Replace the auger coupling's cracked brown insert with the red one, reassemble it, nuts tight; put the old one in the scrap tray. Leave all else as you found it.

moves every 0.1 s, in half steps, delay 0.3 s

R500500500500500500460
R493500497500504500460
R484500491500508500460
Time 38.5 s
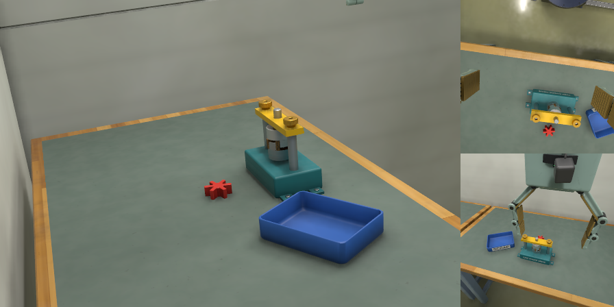C520 R550540584500600500530500405176e646386588

R475502487500528500460
R473504487500556500460
R471504486500574500460
R471504486500580500460
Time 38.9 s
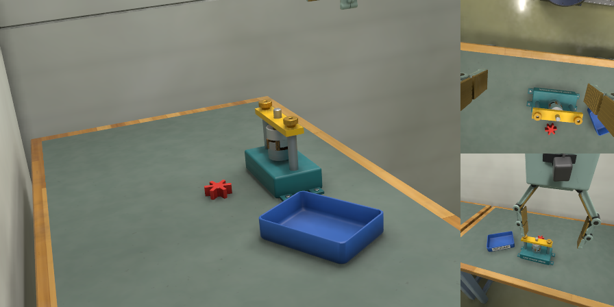C520 R548541583500600500521500402143e643387587

R473506487499582502460
R475506487499584502463
R477506488499584502500
R475510487499584502500
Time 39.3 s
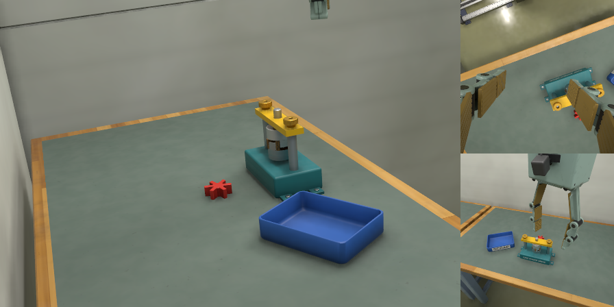C520 R542542580501600500466501406092e638389586

R477510488499582502500
R479510489500582500500
R479512489500582500500
R479516489499584502500
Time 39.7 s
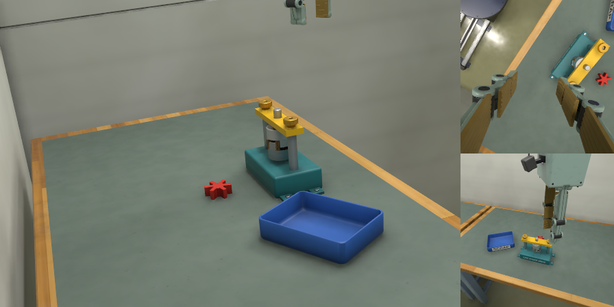C520 R537543578500600500419500442070e633391585

R480516490499584502500
R484514491499582502500
R482516490499582502500
R484518491499584502500
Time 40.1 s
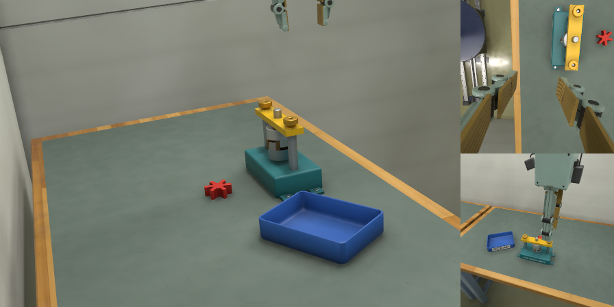C520 R533546576501600500400501498070e628394583

R483520493499584502500
R485520494500582500500
R487520495500582500500
R487520495499576502500
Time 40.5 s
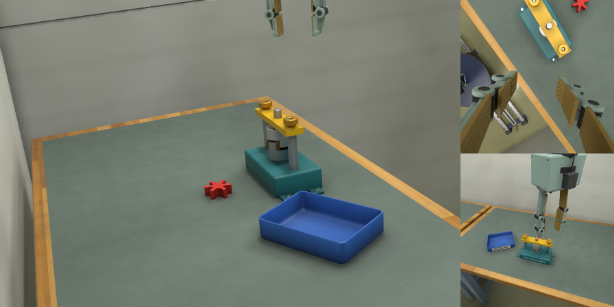C520 R529550574500600500416500555070e624396583

R491518496499568502500
R495510496499544502500
hold
R500500500500502500500
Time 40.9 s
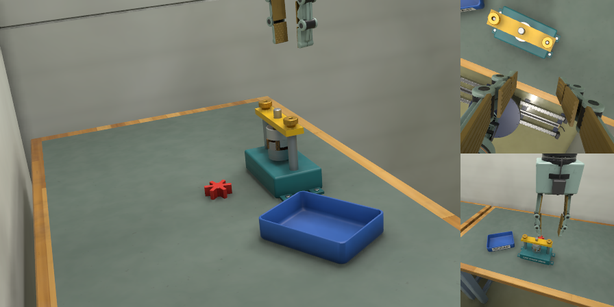C520 R527554573500600500457500590070e620398582

hold
hold
R482522492500500500472
R462546486
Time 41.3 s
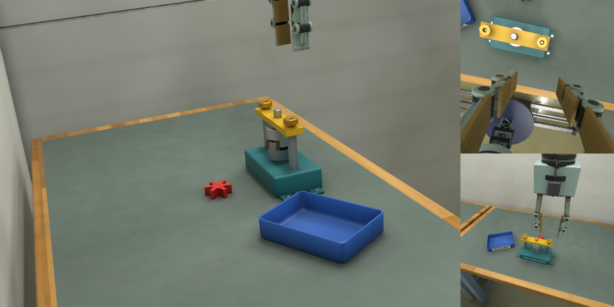C520 R526554572500600500464500593070e620398582

R441574480500502500500
R438584478
R444588479501502503500
R455588483501502503500
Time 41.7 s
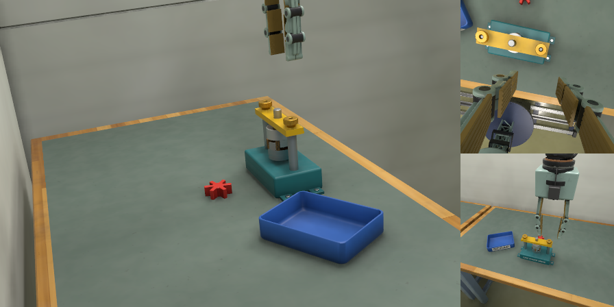C520 R520562570501600500465500594057e611404580

R476570490
R489552495498502504500
R500528500
hold
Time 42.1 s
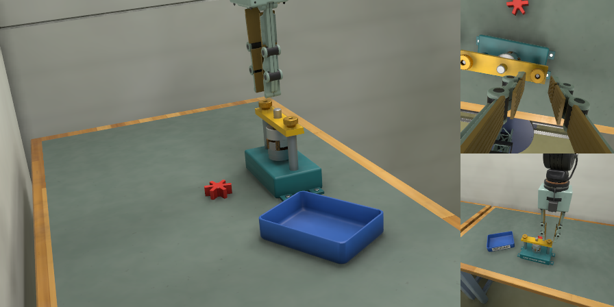C520 R511579567502600501466500594042e596415577

hold
R500500500499500502476
hold
R500500500
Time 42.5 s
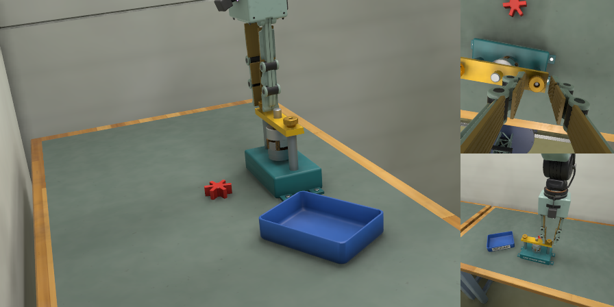C520 R510583567500600500467500594042e594416577

hold
hold
hold
hold
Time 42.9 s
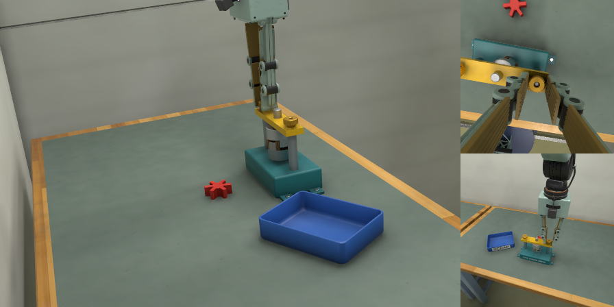C520 R511583567500600500467500594027e595416577

hold
R500498500500466500500
R500498500500430500500
R498496499500412500500
R500496500500414500500
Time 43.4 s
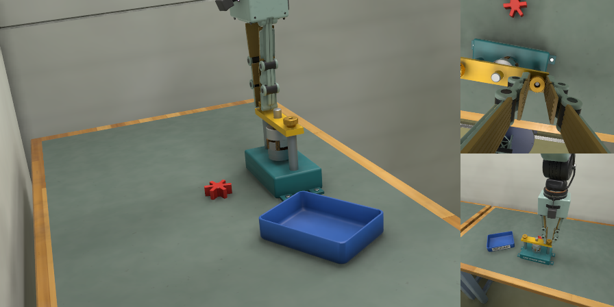C520 R511583567500600500459500591027e595416577

R500496500500414500500
R500496500500414500500
R500496500500412500500
R500496500500412500500
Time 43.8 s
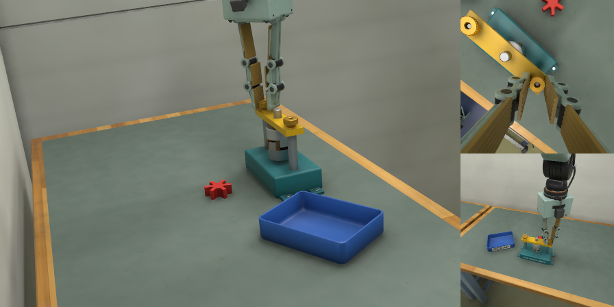C520 R510583567500600500414500550027e595416577

R500496500500414500500
R500496500500414500500
R500496500500412500500
R500496500500412500500
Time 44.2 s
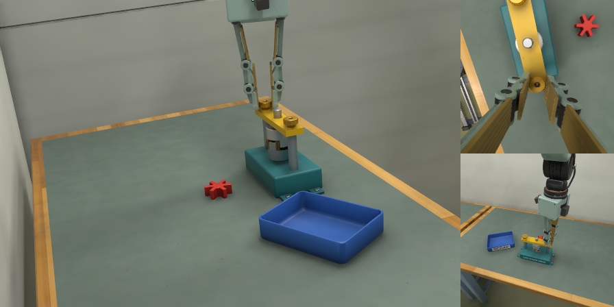C520 R510583567500600500400500490027e595416577

R500496500500414500500
R500496500500414500500
R500496500500412500500
R500496500500412500500
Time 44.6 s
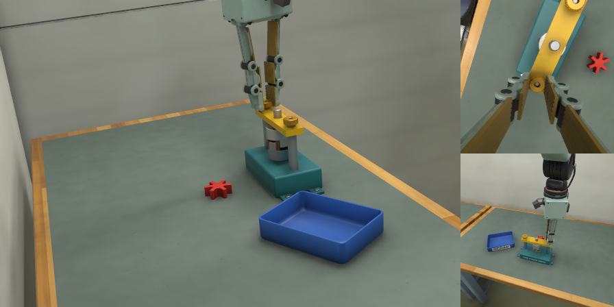C520 R510583567500600500425500434027e594416577

R500496500500414500500
R500496500500414500500
R500496500500412500500
R500496500500412500500
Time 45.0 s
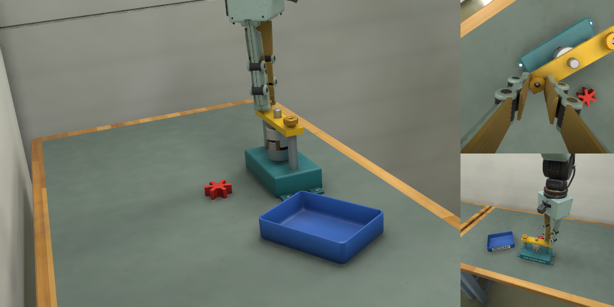C520 R510583567500600500478500402027e594416577

R500496500500414500500
R500496500500414500500
R500496500500414500500
R500496500500412500500
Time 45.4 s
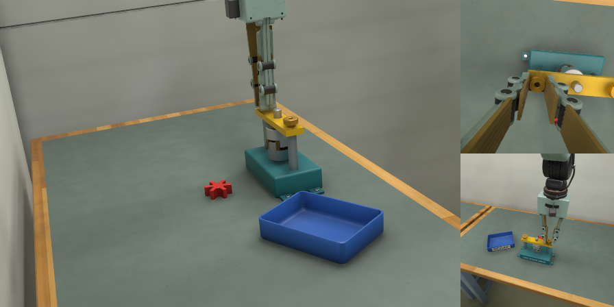C520 R510583567500600500539500408027e595416577

R500496500500412500500
R500496500500414500500
R500496500500414500500
R499496502500414500500
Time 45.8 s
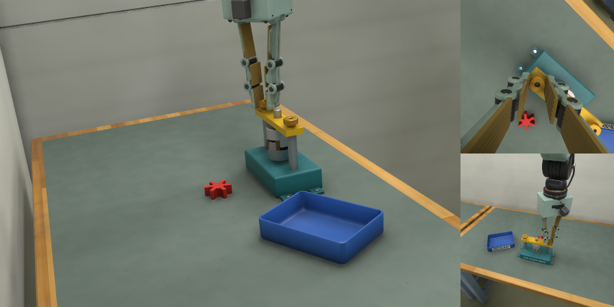C520 R510583567500600500586500448027e595416577

R499496502500412500500
R499496502500412500500
R500496500500412500500
R500496500500414500500
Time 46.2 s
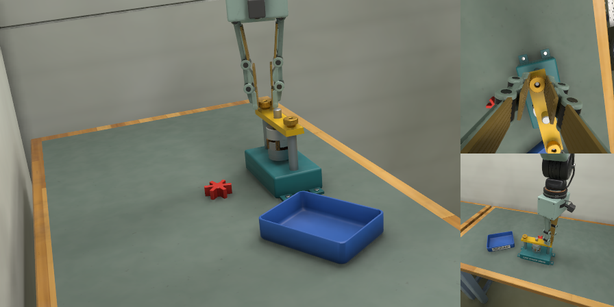C520 R510583567500600500600500508027e595416577

R500496500500414500500
R499496502500414500500
R499496502500412500500
R500496500500412500500
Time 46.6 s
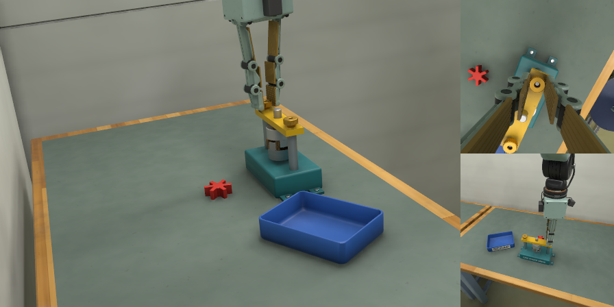C520 R510583567500600500576500565027e595416577

R500496500500414500510
R500496500500436500507
R500496500500468500500
hold
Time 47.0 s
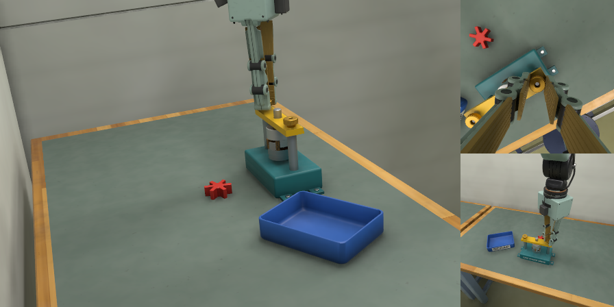C520 R511583567500600500524500597027e595416577

R500502500
R500502500500522500500
R500502500500556500500
R500500500500580500500
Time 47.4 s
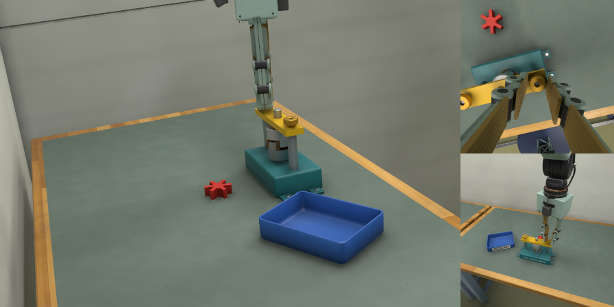C520 R510582567500600500510500600034e595416577

R500502500500588500500
R500500500500588500500
R500500500500588500500
R500500500500588500500
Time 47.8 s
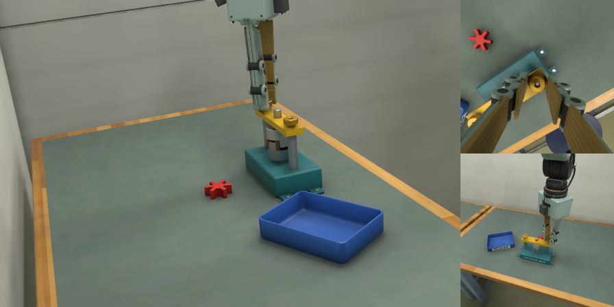C520 R510583567500600500555500583034e595416577

R500500500500586500500
R500500500500586500500
R500500500500586500500
R500500500500586500500
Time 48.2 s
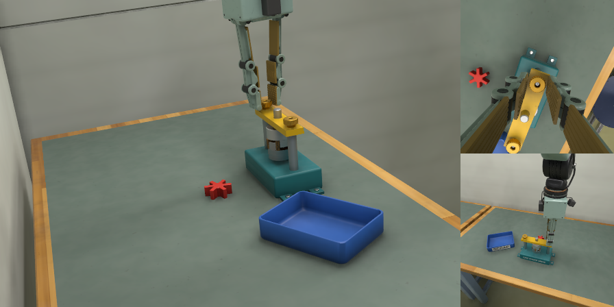C520 R510583567500600500594500535034e595416577

R500500500500586500500
R500500500500588500500
R500500500500588500500
R500500500500586500500
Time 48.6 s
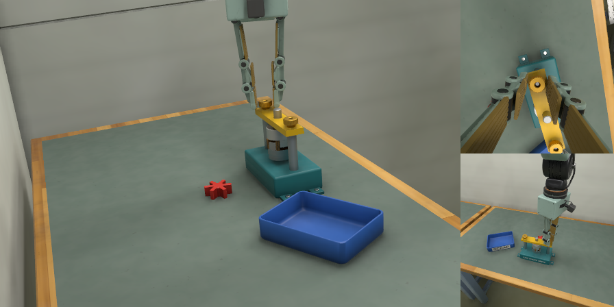C520 R510583567500600500597500474034e595416577

R500500500500586500500
R500500500500588500500
R500500500500586500500
R500500500500586500500
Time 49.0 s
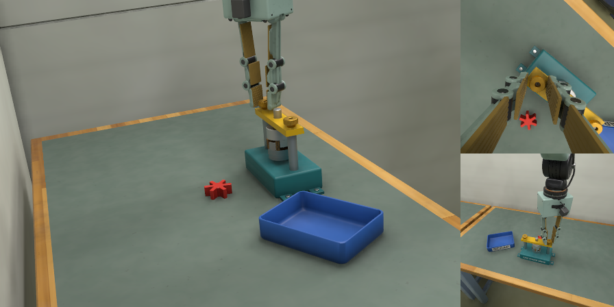C520 R510583567500600500563500422034e595416577

R500500500500586500500
R500500500498588499500
R500500500498586499500
R500500500500586500500
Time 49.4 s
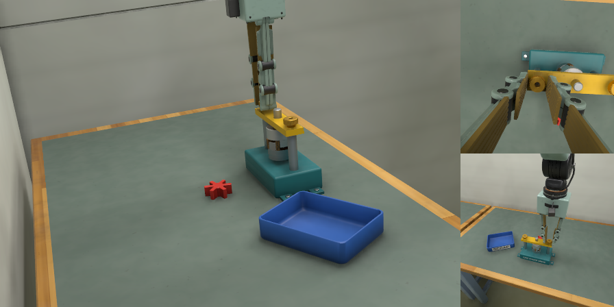C520 R510583567500600500506500400034e595416577

R500500500500586500500
R500500500500588500500
R500500500500588500500
R500500500500586500500
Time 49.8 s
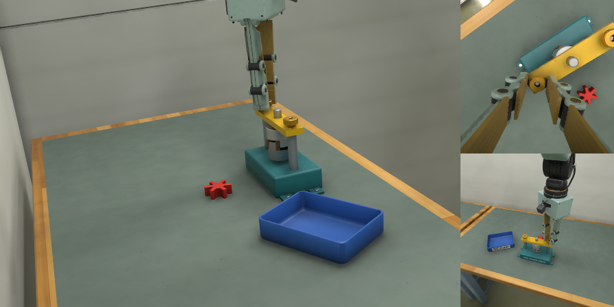C520 R510583567500600500446500416034e595416577

R500500500500586500500
R500500500500586500500
R500500500500586500500
R500500500500586500500
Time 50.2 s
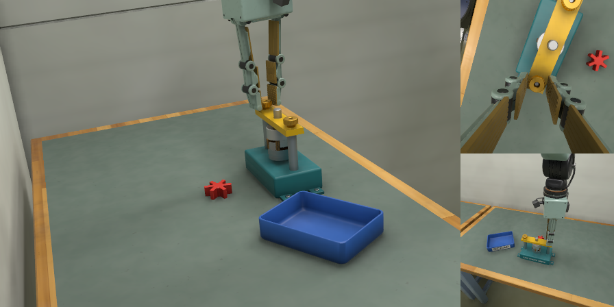C520 R510583567500600500407500463034e595416577

R500500500500588500500
R500500500500588500500
R500500500500586500500
R500500500500586500500
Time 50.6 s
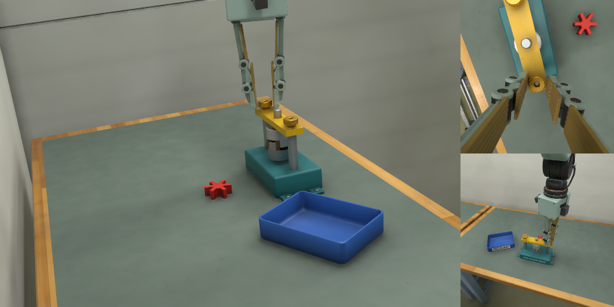C520 R510583567500600500403500525034e595416577

R500500500500586500500
R500500500500586500500
R500500500500576500484
R500500500500546500500
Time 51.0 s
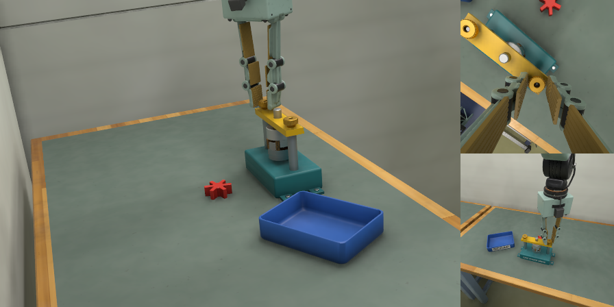C520 R510583567500600500436500577034e595416577

R500500500500516500500
hold
hold
hold
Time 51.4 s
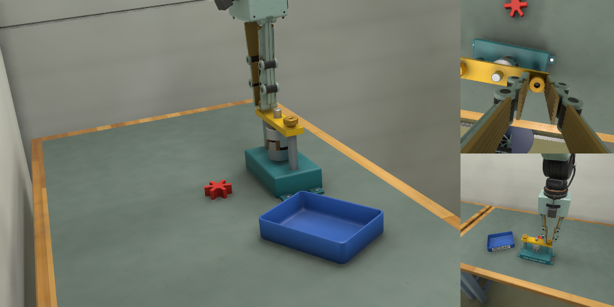C520 R510583567500600500467500594027e595416577

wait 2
R500500500500466500500
R500498500500430500500
R500498500500412500500
R500498500500414500500
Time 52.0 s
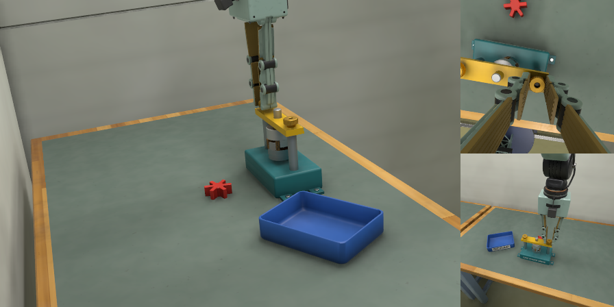C520 R510583567500600500465500594027e595416577

R500498500500414500500
R500498500500414500500
R500498500500412500500
R499498502500412500500
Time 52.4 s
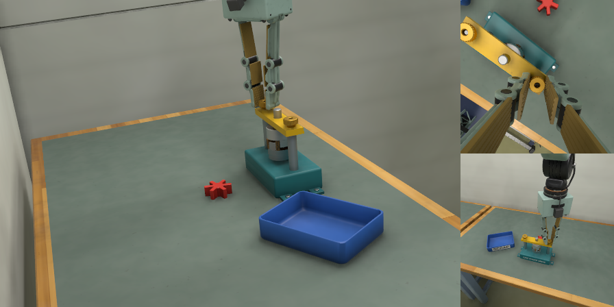C520 R510583567500600500418500557027e595416577

R499498502500412500500
R499498502500414500500
R499498502500414500500
R499498502500414500500
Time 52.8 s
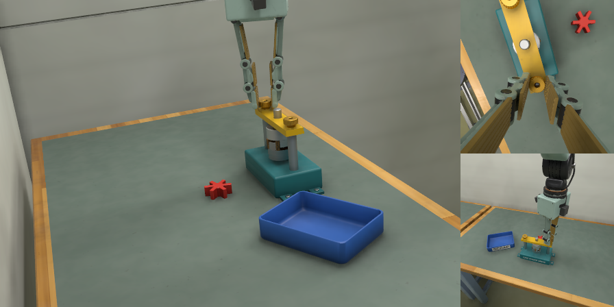C520 R510583566500600500400500498027e595416577

R499498502500412500500
R499498502500412500500
R499498502500414500500
R499498502500414500500
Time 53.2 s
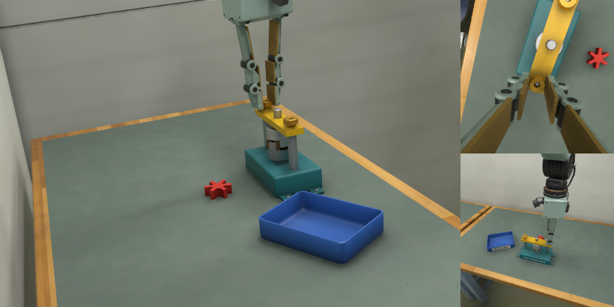C520 R510583567500600500420500440027e595416577

R500498500502412501500
R500498500501412503500
R500498500499414502500
R497498501500414500500
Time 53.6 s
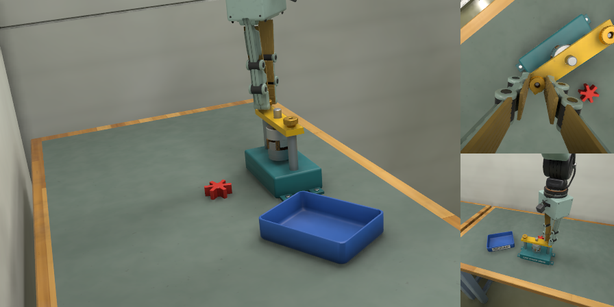C520 R511582567501600500470500405027e595416577

R497498501501414498500
R498498499500414500500
R498498499499412502500
R498498499499412502500
